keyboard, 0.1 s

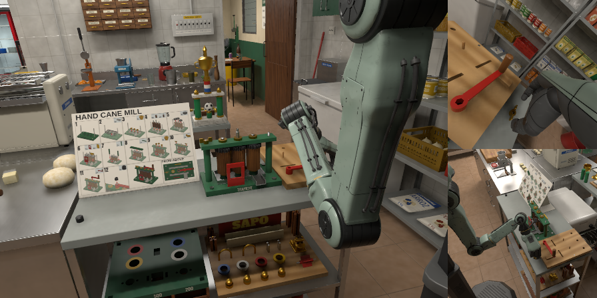R 301 484 876, -1 100 0, 95 1 32, 33, tips 19 20 149, 20 92 150, 8 52 90, -13 49 79. Camera 515, -2 39 92, 100 5 0

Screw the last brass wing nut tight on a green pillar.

> f3 x1
